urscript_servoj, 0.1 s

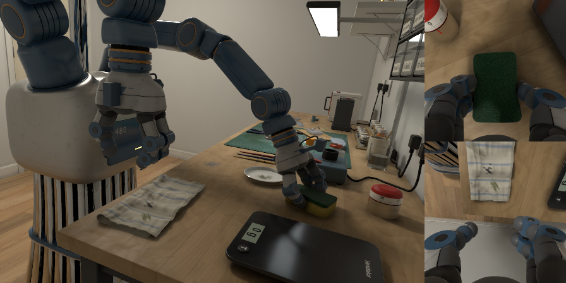R joints 4 36 -22 100 -9 38 -17, 463 -351 156, 0 0 -100, 100 4 0, 50, tips 0 -38 116, 15 36 117, -15 35 117. L joints -15 91 -7 39 -26 24 103, 717 -55 30, 52 -15 -84, -34 -94 -5, 50, tips 0 37 116, 15 -35 117, -15 -36 117. Torso joints 216. Camera 739 -691 287, -37 90 -25, 91 40 8
servoj([0.0778, 0.6359, -0.3850, 1.7445, -0.1639, 0.6715, -0.2995]) # right
rq_move(143) # right
set_thumb([0.000, -0.038, 0.116]) # right
set_index([0.015, 0.036, 0.117]) # right
set_middle([-0.015, 0.035, 0.117]) # right
servoj([-0.2700, 1.5920, -0.1247, 0.6863, -0.4565, 0.4180, 1.7922]) # left
rq_move(143) # left
set_thumb([0.000, 0.037, 0.116]) # left
set_index([0.015, -0.035, 0.117]) # left
set_middle([-0.015, -0.036, 0.117]) # left
set_torso([0.216])

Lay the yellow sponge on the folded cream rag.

rq_move(142) # right
set_index([0.015, 0.035, 0.117]) # right
set_middle([-0.015, 0.036, 0.117]) # right
rq_move(178) # left
set_thumb([0.000, 0.033, 0.115]) # left
set_index([0.015, -0.033, 0.117]) # left
set_middle([-0.015, -0.033, 0.117]) # left
